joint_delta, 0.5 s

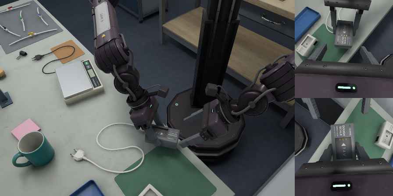R joints 37 58 -46 85 -58 -3 -164, 553 -279 64, 32 42 -85, 95 -19 27, 60. L joints 63 2 -78 53 -46 8 -158, 559 -197 97, 4 -75 -66, -95 18 -27, 95. Torso joints 792. Camera 929 -256 679, -65 -9 -76, -7 100 -6

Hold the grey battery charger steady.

R500501501502500500501490 L523395386359581586546484
